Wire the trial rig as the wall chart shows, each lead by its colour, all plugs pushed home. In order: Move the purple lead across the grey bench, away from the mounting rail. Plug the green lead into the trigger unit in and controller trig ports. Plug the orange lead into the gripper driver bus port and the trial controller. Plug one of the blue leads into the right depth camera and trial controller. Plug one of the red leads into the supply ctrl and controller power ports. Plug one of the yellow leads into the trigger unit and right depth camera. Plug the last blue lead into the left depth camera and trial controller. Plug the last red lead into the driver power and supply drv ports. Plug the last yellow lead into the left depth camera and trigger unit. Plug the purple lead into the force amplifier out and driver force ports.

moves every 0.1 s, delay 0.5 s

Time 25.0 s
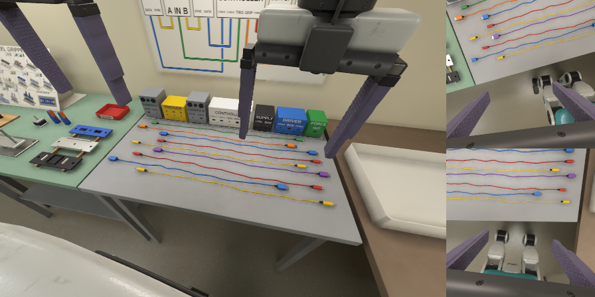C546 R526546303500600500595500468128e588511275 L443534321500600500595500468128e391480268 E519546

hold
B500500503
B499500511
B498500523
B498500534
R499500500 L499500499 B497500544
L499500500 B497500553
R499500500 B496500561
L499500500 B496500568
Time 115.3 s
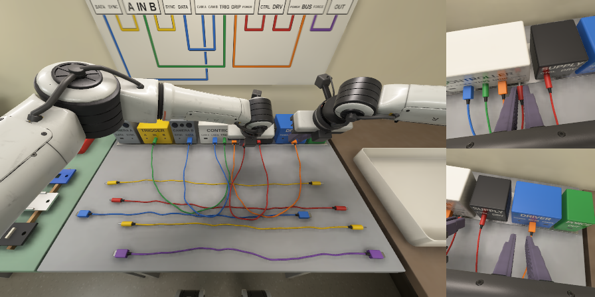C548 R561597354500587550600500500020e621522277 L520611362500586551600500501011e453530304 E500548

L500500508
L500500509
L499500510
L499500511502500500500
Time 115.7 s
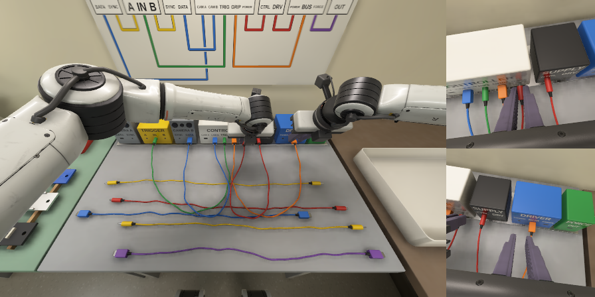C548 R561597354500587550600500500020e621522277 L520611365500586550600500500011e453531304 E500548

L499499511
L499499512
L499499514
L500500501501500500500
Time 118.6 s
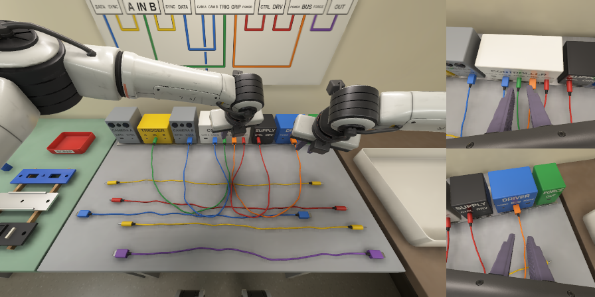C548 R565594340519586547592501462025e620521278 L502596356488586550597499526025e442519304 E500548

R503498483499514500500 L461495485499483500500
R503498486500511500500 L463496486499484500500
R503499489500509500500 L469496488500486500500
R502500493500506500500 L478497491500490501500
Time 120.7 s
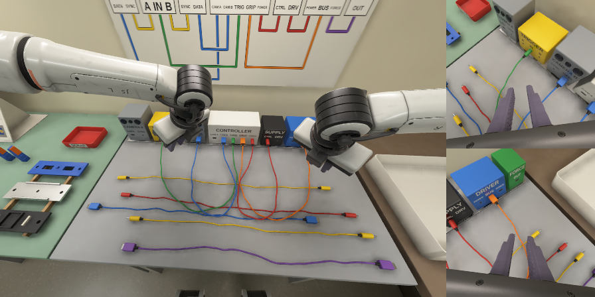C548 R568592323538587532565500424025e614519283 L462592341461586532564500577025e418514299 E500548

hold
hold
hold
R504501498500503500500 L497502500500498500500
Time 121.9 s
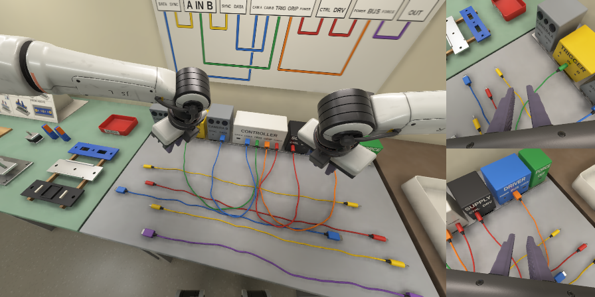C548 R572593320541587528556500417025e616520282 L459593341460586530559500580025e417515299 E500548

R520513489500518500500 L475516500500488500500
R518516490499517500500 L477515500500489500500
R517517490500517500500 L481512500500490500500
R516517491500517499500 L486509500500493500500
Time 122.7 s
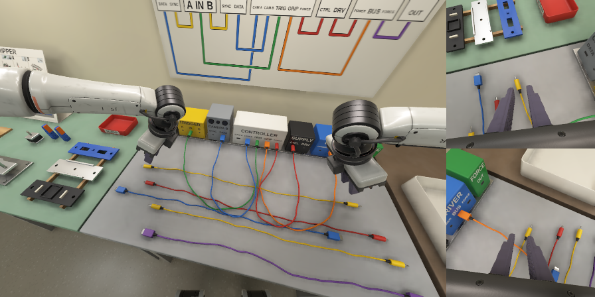C548 R591602310550587503507500400025e623526275 L438607340452587514528500596025e409523297 E500548

Re500499500
L500500500
hold
hold
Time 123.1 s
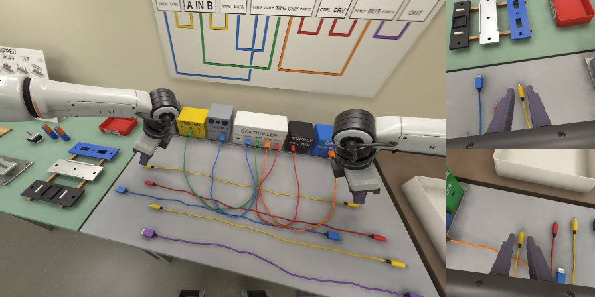C548 R597609307549586491482500402025e624529274 L433610340451587509519500598025e407525296 E500548

hold
R502507500 L498507500500498500500
R504514499 L496514500500496500500
R504517498500501501500 L497517501499496500500
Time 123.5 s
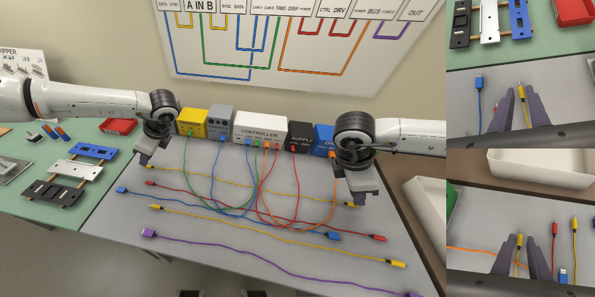C548 R598610306549586490480500402025e624529274 L433610340451587509519500598025e407525296 E500548

R503517499 L498517501500496500500
R502516500 L498515500
R500512500 L499512500
R500506500 L500506500
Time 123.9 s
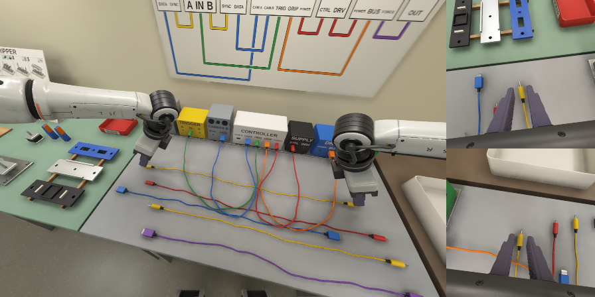C548 R598613306549586490480500402025e624530274 L432613340451587508516500599025e407527297 E500548

hold
hold
R499500500500500500475 L500500500500500500475
hold
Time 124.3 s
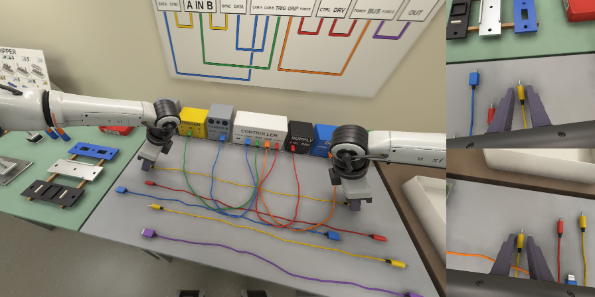C548 R599620306549587489479500402025e624533274 L431620340450587506512500599025e408531298 E500548

R500500500
hold
hold
hold
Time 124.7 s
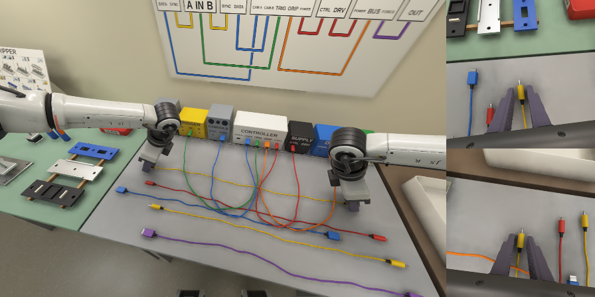C548 R599620306549587489479500402025e624533274 L431620340450587506512500599025e408531298 E500548

hold
hold
R499491496500499500500 L500489496500501500500
R497481493500497500500 L500477491500503500500
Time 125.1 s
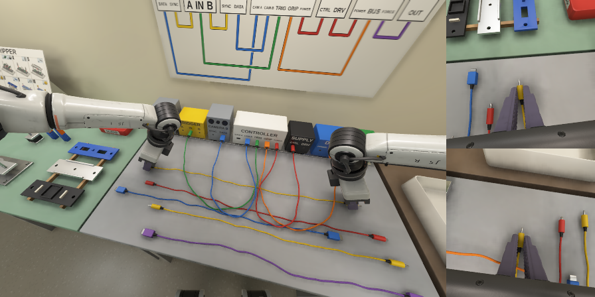C548 R599620306549587489479500402011e624533274 L431620340450587506512500599012e408531298 E500548

R494471489500496500500 L500465484500504500500
R492464486500495499500 L500458477499505500500
R490461482500494499500 L499458469499506500500e482473485
R487462478499494500500e502483494 L498463462499506501500
R483466474499494500500e497475499 L497470456499505501500
R480470475499494499500e492469505 L498475456499506500500
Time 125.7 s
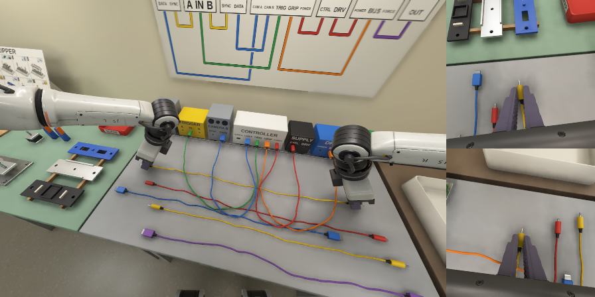C548 R599616304549587491481500402011e625532272 L432615338451587508515500599012e406528296 E500548

R476477491499492499500e484470515 L506482471499509500500
R473486510499489500500e477472522 L515489490499513501500
R475496525499486500500e477481523 L519497507499516501500
R479501532499484501500e480492519 L519502517499518500500
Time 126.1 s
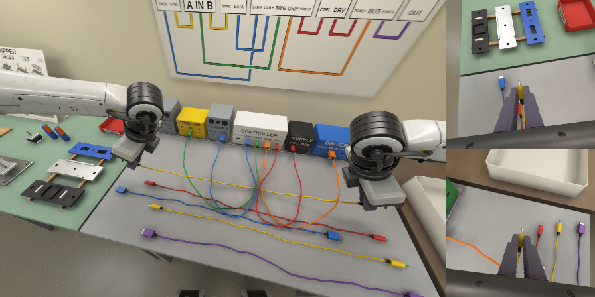C548 R593598295549587497492501400011e627523268 L431596323452587513525499597012e396516288 E500548

R480503534500483501500e484497516 L518503520500519500500
R480504535501483501500e484498515 L518503521500519499500
R478504533501483500500 L518504521500519499500
R476504531500483500500 L517504521501519499500
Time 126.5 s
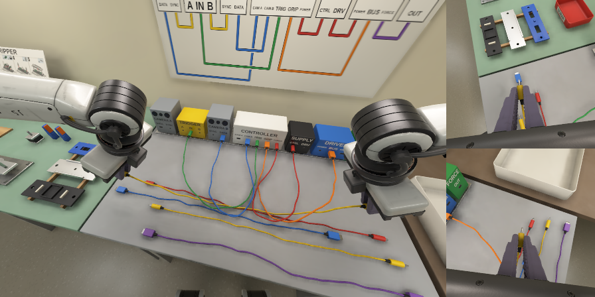C548 R583589294550586503507500400011e618511276 L435589314454586520541500591012e396512287 E500548

R474504530500484501500 L517504521501519500500
R472504528501484501500 L517504521500519500500
R470503525501483500500 L518504521500519500500
R468503523500483500500 L517503520500518499500
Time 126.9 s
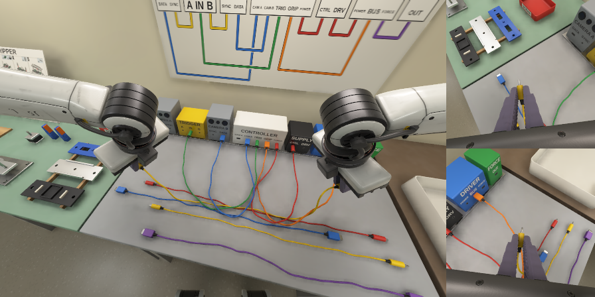C548 R574591309548587515531499405011e610510284 L443591323462587532565501576012e398512289 E500548

R467503521500484501500 L517503520500518499500
R466503520501484501500 L518504521500519499500
R465503519501483501500 L518504521501519500500
R465503518500483500500 L517503521501519500500
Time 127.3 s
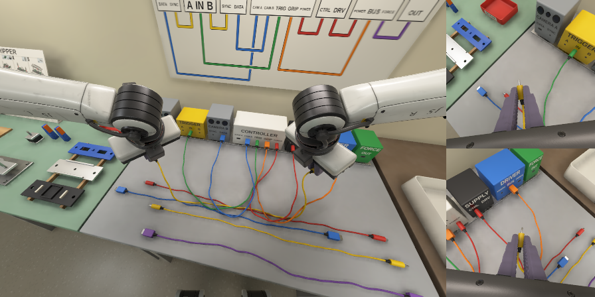C548 R562593322542587527554500416011e602511290 L451593332472587541584501554012e399514289 E500548

R465503518500484500500 L517503520500519499500
R465504518500484501500 L517504521500519499500
R465503518500483501500 L517505521501519499500
R466503518501483500500 L517506520501518500500
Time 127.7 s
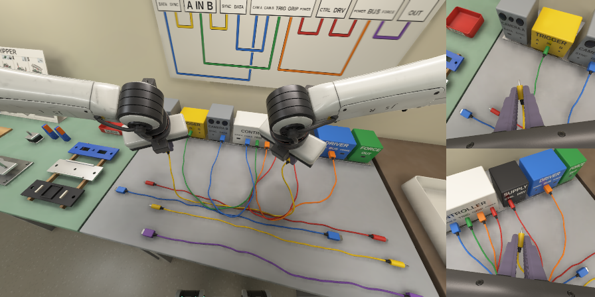C548 R549594330535587535571500430011e595511294 L457594340484587546595501532012e399515290 E500548

R467503517501484500500 L515514521500514500500e507506506
R469503515500486501500 L513523522500510500500
R476501512500489501500 L509530521500506500500
R484501509500492501500 L506531520
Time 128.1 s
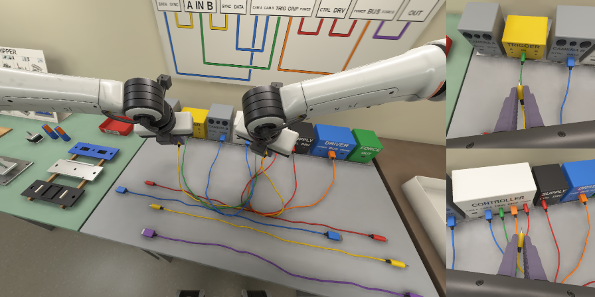C548 R533595338526587543586499450011e586513299 L465596349498587549600500503012e399517290 E500548

R491501505500495500500 L504522519501500499500
R495501503 L504511518
R498500501501499500500 L502504511
hold
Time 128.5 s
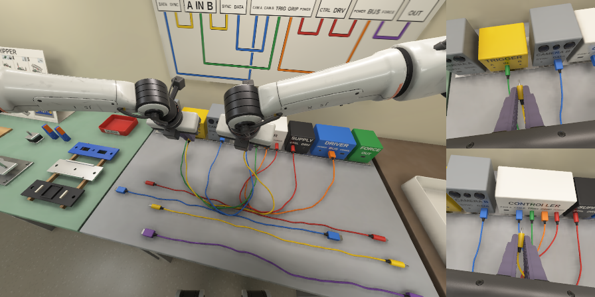C548 R518597345515587548596499472011e579515301 L472602359509587548598500481012e402521293 E500548

L499500500
L499500500
hold
L500500502
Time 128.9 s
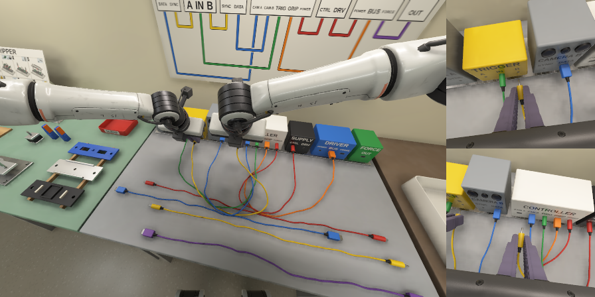C548 R513597348511587549598499480011e577516302 L474612368510587548598500479012e408528297 E500548

L500500503
L500500504
L501500504
L501500505
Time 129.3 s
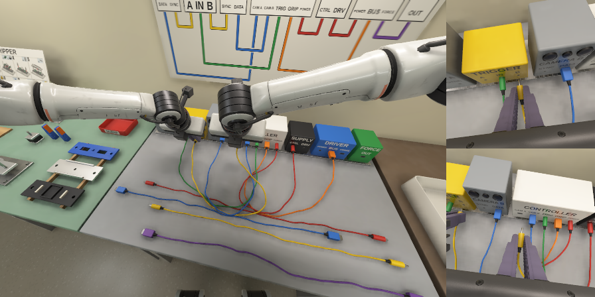C548 R513597348510586549598500480011e577516302 L474612369510587549598500480012e408528297 E500548

L501500505
L501500505
L501499506
L501500507
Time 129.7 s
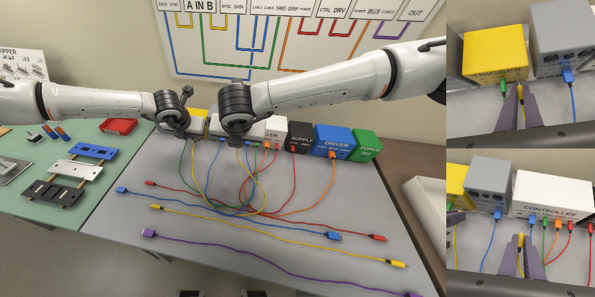C548 R513597348510586549598500480011e577516302 L474612370510587549598500480012e409528298 E500548

L500500507
L500500507
L500500507
L500500508
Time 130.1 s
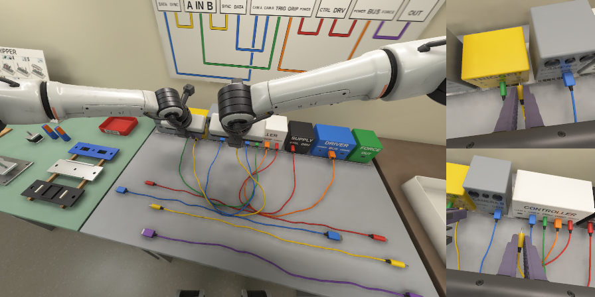C548 R513597348510586549598500480011e577516302 L475612372511587548598500479012e410528298 E500548

L501500510
L501500511
L501500510
L501500512
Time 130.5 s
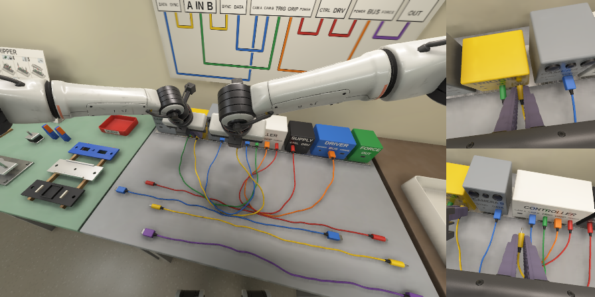C548 R513597348510586549598500480011e577516302 L475612373510587548598500479012e411529299 E500548

L500501501500500500500
L500501501502500500500
hold
hold
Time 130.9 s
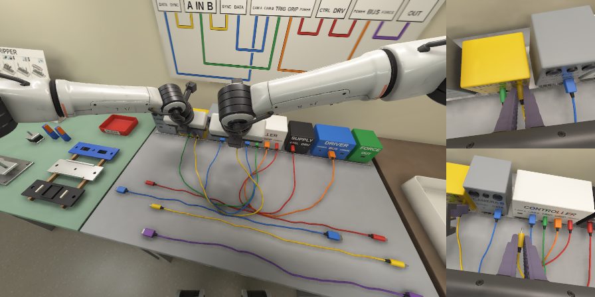C548 R513597348510586549598500480011e577516302 L475612375510588547598500479012e413529300 E500548

hold
hold
L500500502
hold
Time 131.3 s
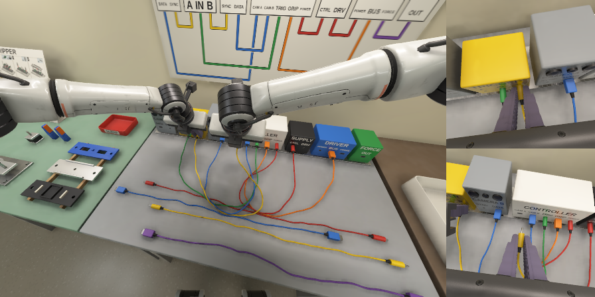C548 R513597348510586549598500480011e577516302 L475612374510587548598500480012e412529299 E500548

L500500501
hold
hold
L500500501501500500515
L500500501501500500508
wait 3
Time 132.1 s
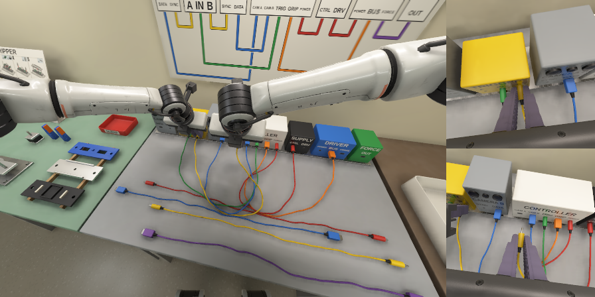C548 R513597348510586549598500480011e577516302 L475612374510587548598500480012e412529299 E500548

hold
L499495498
L499484496
R495500501 L493474494
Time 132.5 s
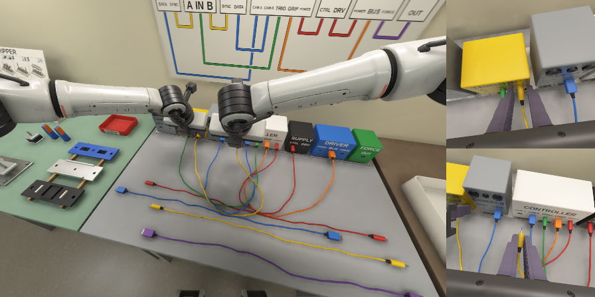C548 R513597348510586549598500480011e577516302 L475612375510587549598500480020e412529299 E500548

R487500503 L483470491
R476500506 L469474490
R466500508 L458485491
R459501510 L454494493
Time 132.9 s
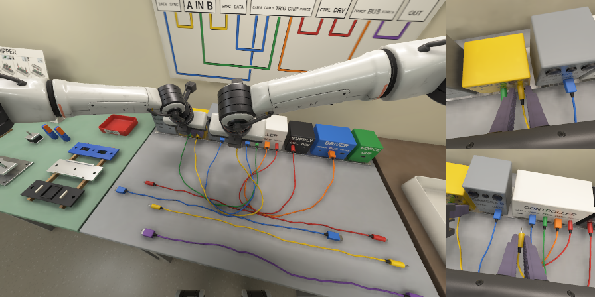C548 R513597348510586549598500480011e577516302 L475610374510587549598500480020e412529299 E500548

R455502512500500501500 L457497495
R462510514 L467497496
R475522516 L479498497
R488529517 L490499499
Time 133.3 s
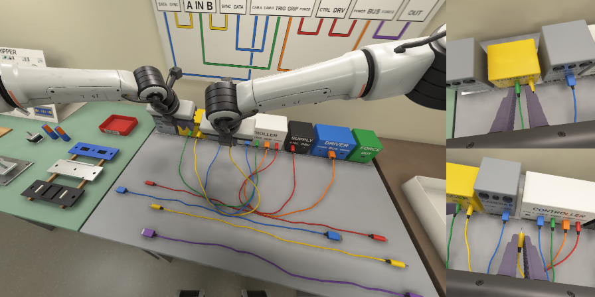C548 R506597350511587549598499480011e571517303 L465599370510587549598500480020e403522294 E500548

R498529518 L497500500
R503523518 L499500500
R505513518500500500500
R504505514
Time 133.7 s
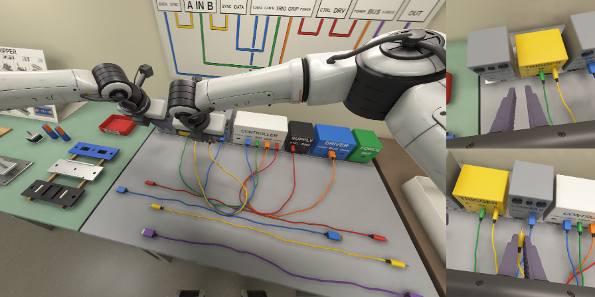C548 R489600355511587548598499479011e553521304 L449597368510587549598500480020e390522285 E500548

hold
R500500501
hold
hold
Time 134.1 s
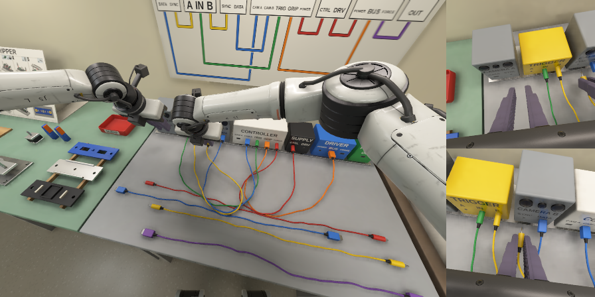C548 R488612364510587548598500480011e547531304 L447597368510587549598500480020e388523283 E500548

R500500501
R500499502
R501499503
R501500504
R501500505
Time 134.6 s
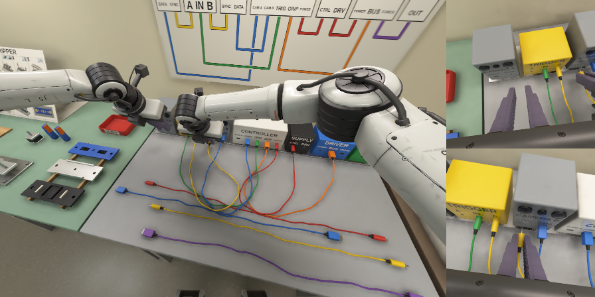C548 R488612365510587549598500480011e547531304 L447597368510587549598500480020e388522283 E500548

R501500505
R501500505
R501500505
R501500505
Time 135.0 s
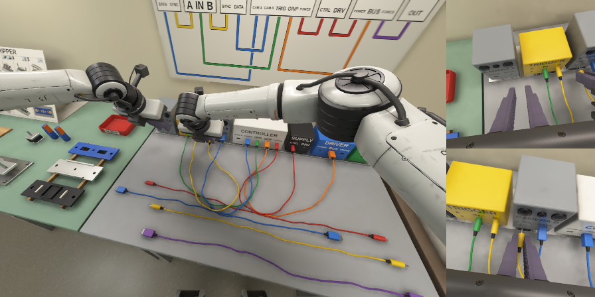C548 R488612367510587548598500480011e547531304 L447597368510587549598500480020e388522283 E500548

R501500506
R502500507
R501500507
R502500508
